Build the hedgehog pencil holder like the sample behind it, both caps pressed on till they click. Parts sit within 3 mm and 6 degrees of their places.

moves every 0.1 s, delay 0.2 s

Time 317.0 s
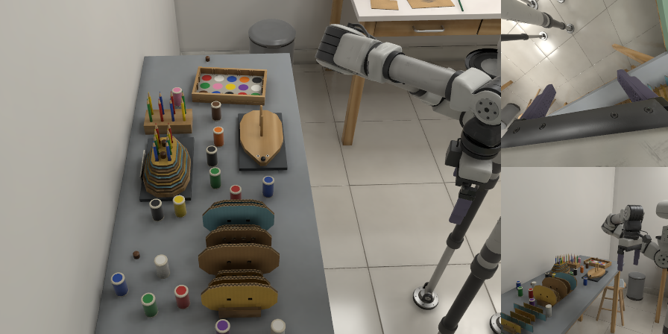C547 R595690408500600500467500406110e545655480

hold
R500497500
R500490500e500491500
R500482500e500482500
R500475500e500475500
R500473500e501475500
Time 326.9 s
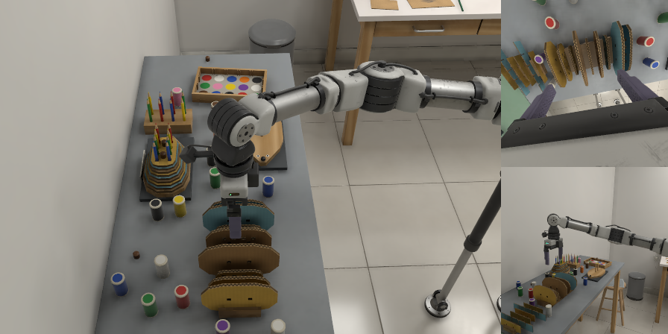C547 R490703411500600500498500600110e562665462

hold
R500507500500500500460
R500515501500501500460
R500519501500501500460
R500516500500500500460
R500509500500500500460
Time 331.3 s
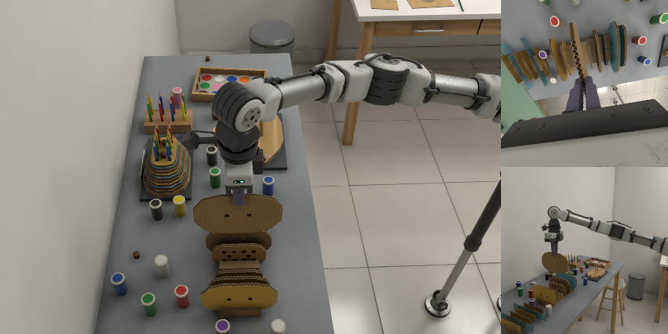C547 R492691413496600504493495600006e564658467

R509513544511487511500e515498553
R508513543510487511500
R508513544511487511500
R508513544511487511500
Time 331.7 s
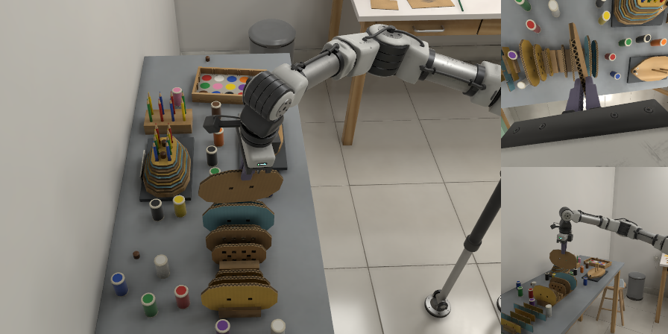C547 R496695431478596517477478595006e570656489

R508512543511487511500
R507512543511487511500e528498543
R507512543511487511500
R508511543511487511500
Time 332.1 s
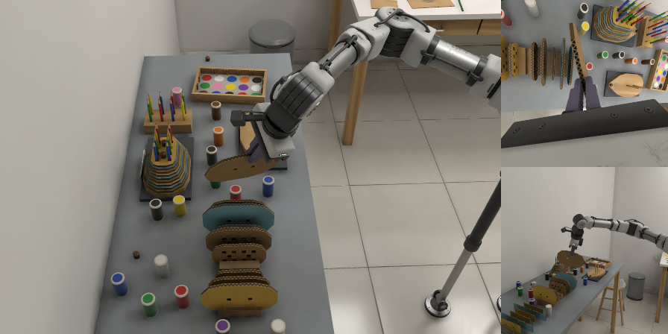C547 R499700449459588526466459585006e580657507

R508511542511487511500
R508512542511487512500
R508511542511487512500
R509511542511487511500e543502533
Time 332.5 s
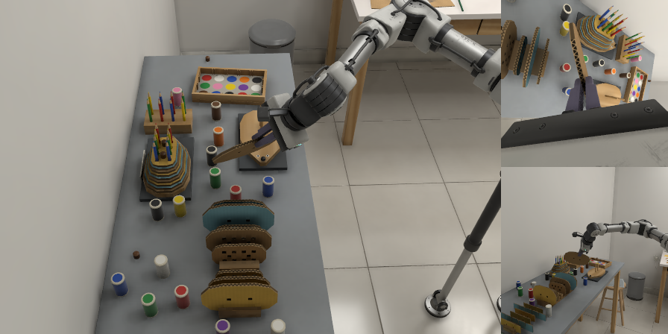C547 R502705466441575529459441570006e594658523

R508510541511487511500e544490527
R508511541511487512500e544480521
R509511541511487512500e543483518
R510511541510487511500e545494519
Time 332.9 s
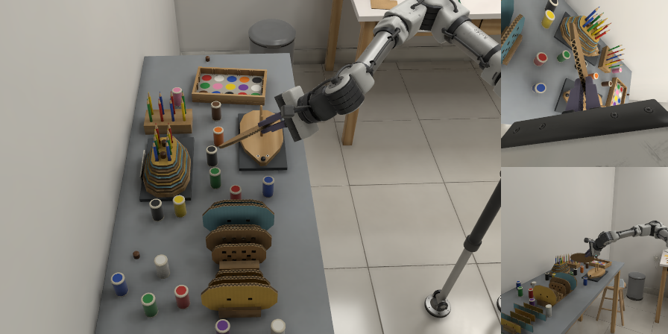C547 R506709482425560527459425552006e611655534

R510511541511487511500e543500517
R510511541511487512500e540501513
R510511539511487512500e540508513
R510511539511487511500e543522514
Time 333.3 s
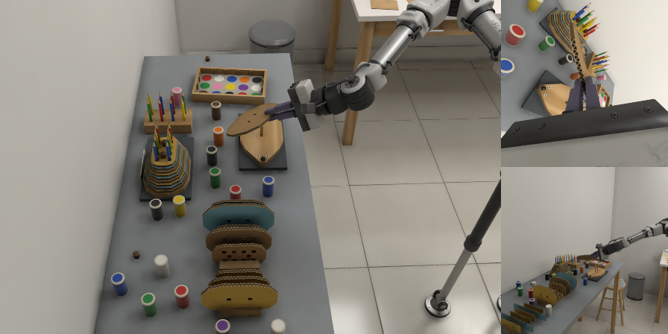C547 R510714499412543520465412532006e628654540

R510510540511487511500e544531513
R510510539511487512500e546540511
R510512535510488511500e544552507
R509514529509490509500
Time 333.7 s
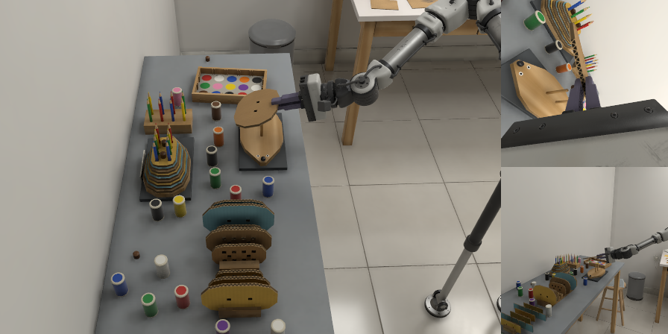C547 R514718515404526509475404513006e646664545

R506517520506493506500
R503518511503496503500
R501513503
hold
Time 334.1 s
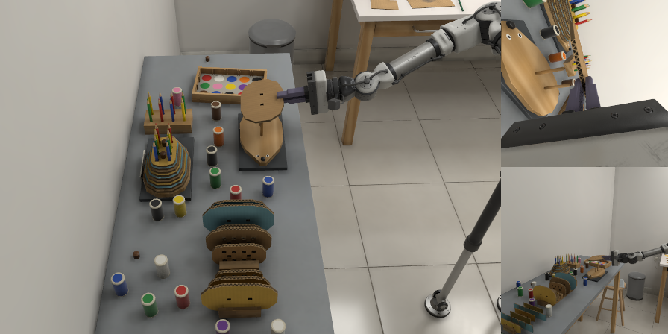C547 R517724525401515498485401500006e658685545

hold
hold
hold
R498506500501501501500
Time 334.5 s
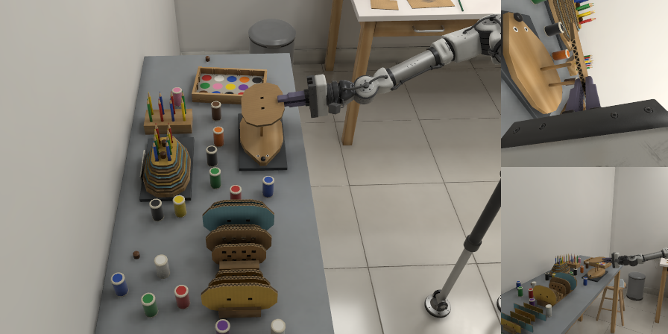C547 R517726526401515498485401500006e658687545

R497512500501501502500
R498513499
R499510500500501501500
R500507500
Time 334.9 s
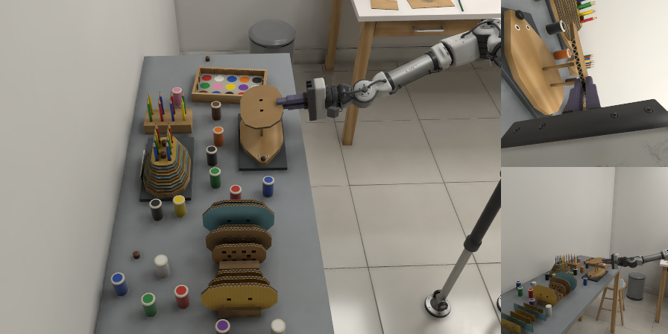C547 R516730525401513499487401499006e658692544

R500508499
R500507500
R500506500
R500505500
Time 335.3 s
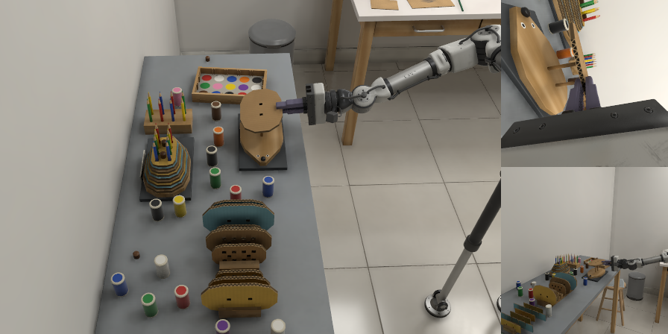C547 R516732525401512500488401499006e658695543

hold
hold
hold
hold
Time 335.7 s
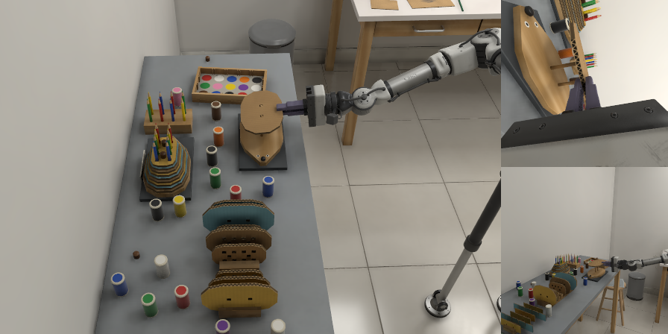C547 R517733525401512500488401500006e658696543

R499501500500500500540
R499501500500500500540
R499501500500500499540
R499500500500500499540
R499500500500500500540
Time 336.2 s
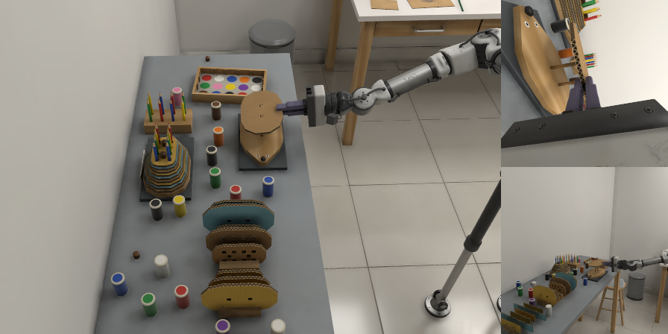C547 R517734525401512500488401500006e658696543

R500500500500500500540
R500500500500500500540
R500499500500500500540
R500499500500500500540
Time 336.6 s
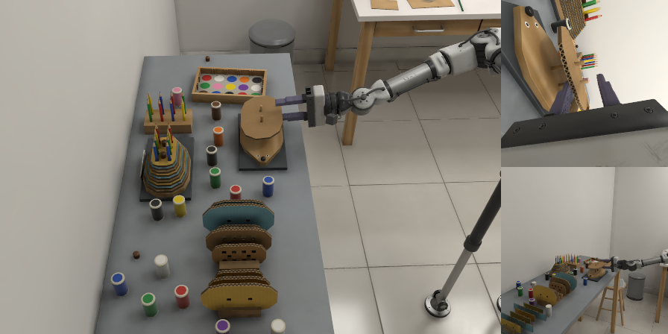C547 R516734525401513500487401500047e658696543

R500500500500500500540
R500500500500500500537
hold
hold
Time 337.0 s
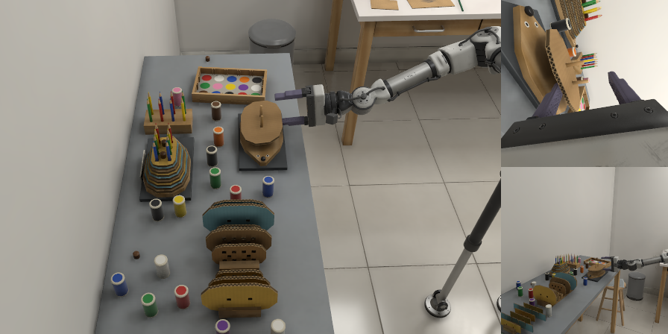C547 R516734525401513500487401500095e658696543

hold
R502500500
R510498500
R519495500
R519484501e521487501
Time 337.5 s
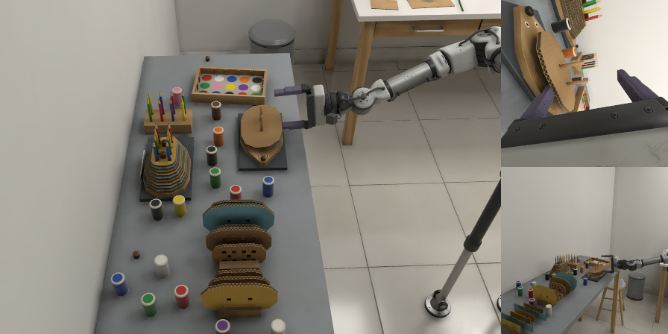C547 R517734525401513500487401500110e659695543

R512473499499500500495
R500472490496504497500
R492479480493508493488
R487489473490511489500
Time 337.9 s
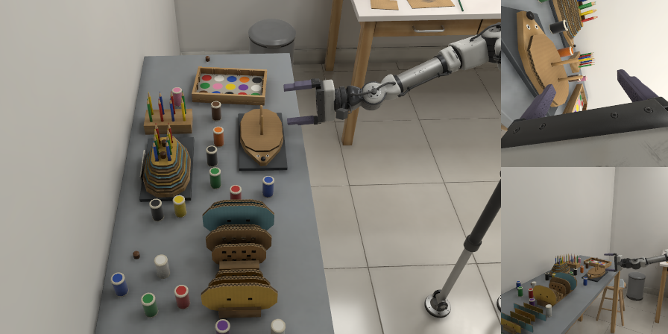C547 R523726525401513500487401501110e663685544

R487496472489513488494
R487499471489514488500
R487500471489514488493e450467489
R487500470489513488500e452473486
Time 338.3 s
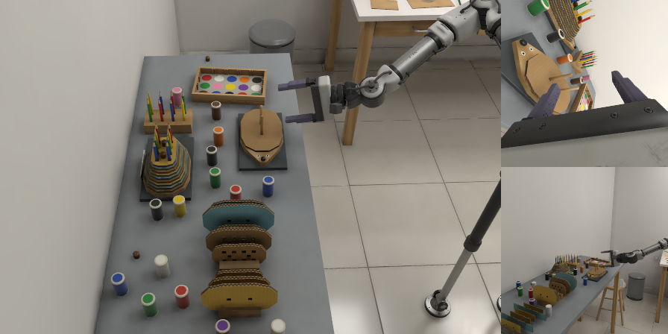C547 R518722515405528513474405517092e642661544

R488500470488513488494
R488500470489513488500
R488500470489514488494
R489500469489514488500
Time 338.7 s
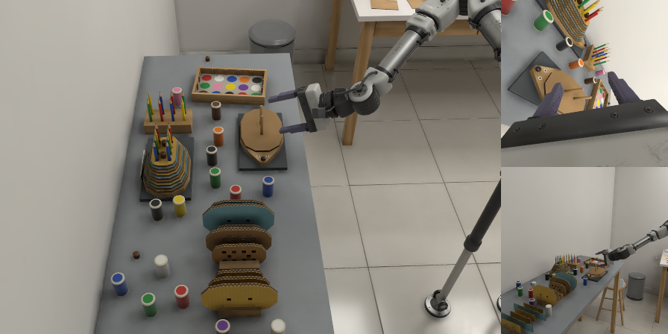C547 R513722503414546523464414537079e623651538

R489500468488513488493
R489500468488513488500
R489500469488513488494
R489499468489513489500
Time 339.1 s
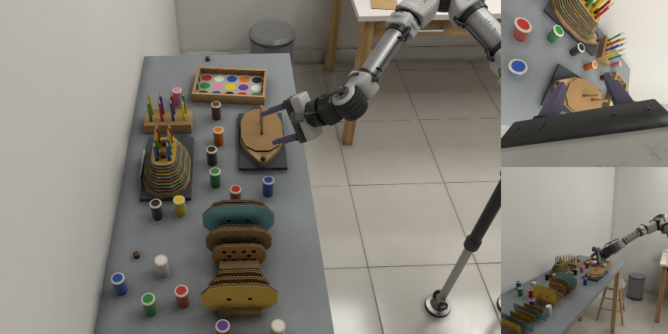C547 R508722490428563529460428557066e608646529

R489499468489513489493
R490499467488513488500
R490499467488513488494
R490499467489513488500
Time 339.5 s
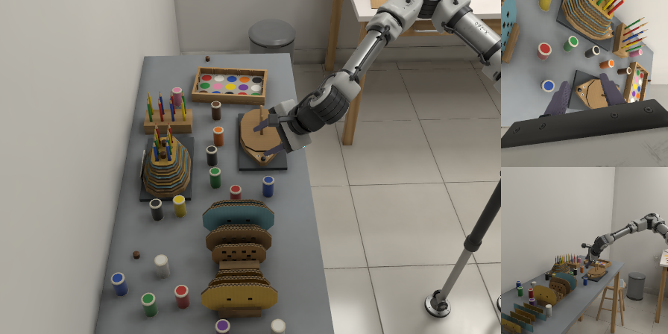C547 R504722477445578530462445574053e595647520

R490499467489513488494
R490499467488513488500
R490499467488513489493
R489498466489513489500
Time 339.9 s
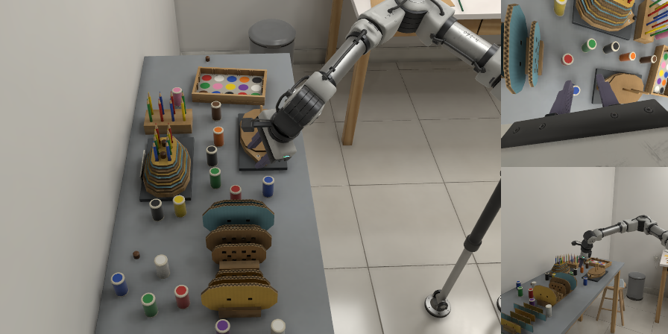C547 R500721464464590524469464588041e583652510

R489498466489513488494e477511468
R489497466489513488500e478510466
R490498467489513489495e480512467
R491499469490512490500e483512469
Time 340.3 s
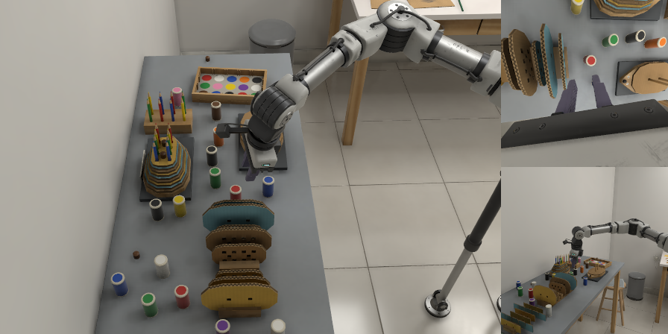C547 R495721451484598514482483597028e574657498

R492502473491510491500
R494508481494507494500
R497515490497504497500
R499513497
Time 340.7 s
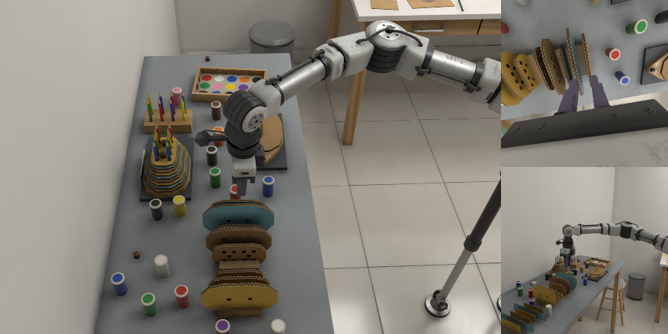C547 R492720439499600502496498600023e568662487

hold
hold
hold
R499509500499500500500
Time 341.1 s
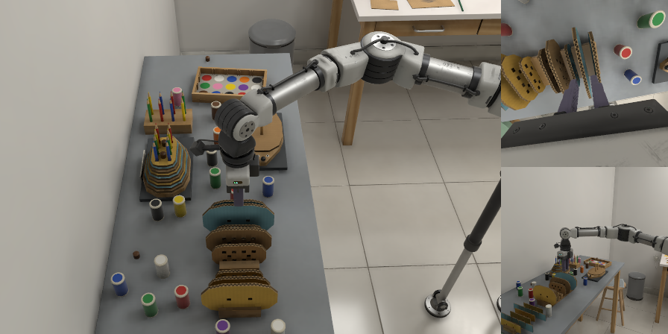C547 R491724437500600500498500600023e567664486

R499518499
R499523500
R500520500500500500484e498508499
R500513500e500504500
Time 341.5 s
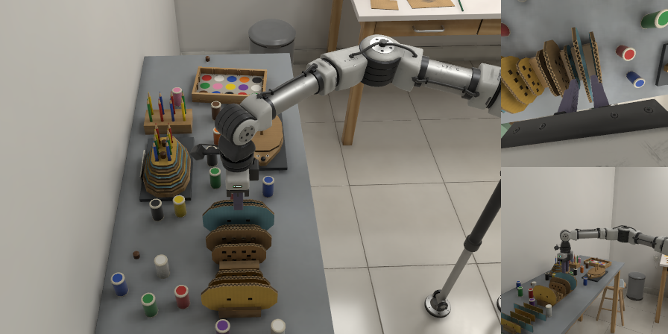C547 R491730437500600500498500600023e567667486

Re499501499
hold
hold
hold
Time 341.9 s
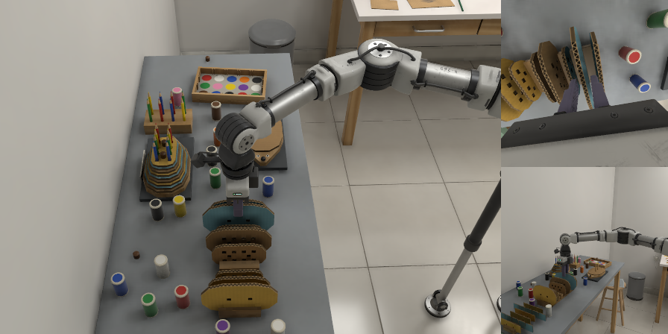C547 R491733437500600499498501600012e567668486

hold
hold
R500500500500500500497
hold
hold
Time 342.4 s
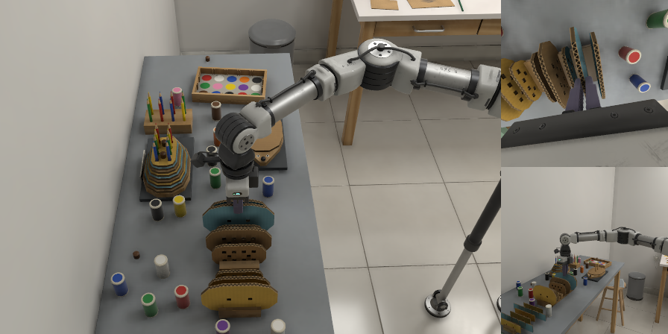C547 R491733437500600499498501600006e567668486

R500490500500500500508
R500478500
R500465500
R500458500e502477497
R500451500e502474495
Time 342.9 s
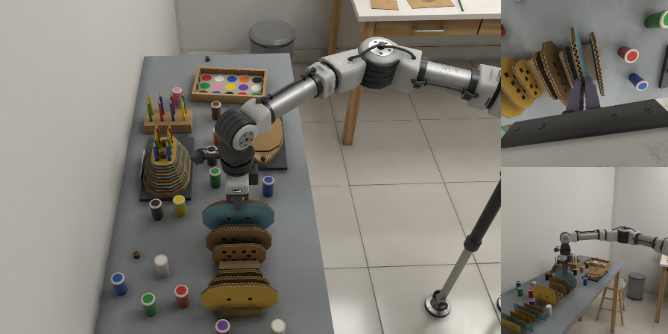C547 R491728437500600499498501600006e567665486

R500446500e504472494
R502448507502497502500
R504457516505494505500
R506478525508491508500
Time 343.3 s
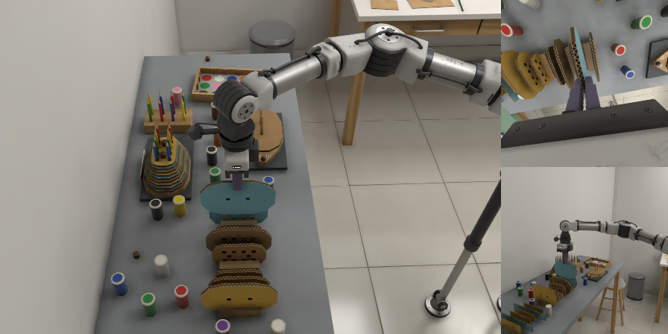C547 R491708437500600500498500600006e568654484

R506497530510489510500e518486531
R507508533511487511500
R507510533511487511500
R508509532510488511500
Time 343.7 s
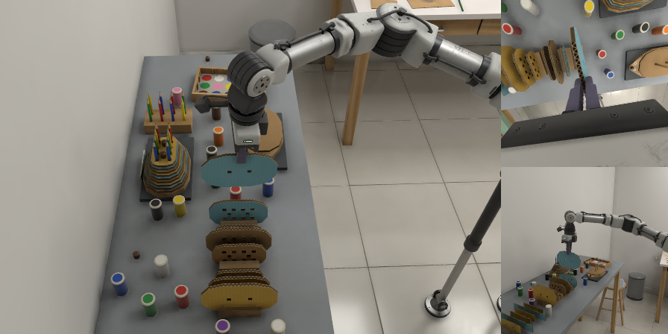C547 R493700447487599510485488598006e575648496

R507509532510488510500e523492530
R507509532511487510500
R507509532511487511500
R508508532511488511500
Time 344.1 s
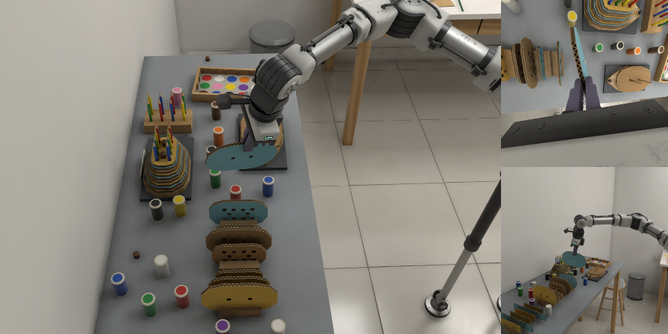C547 R496704460470593521472470591006e584645508

R508508532510488511500
R507508532511488511500e528495525
R507508531511487511500e528495523
R507508531511487511500e529497523
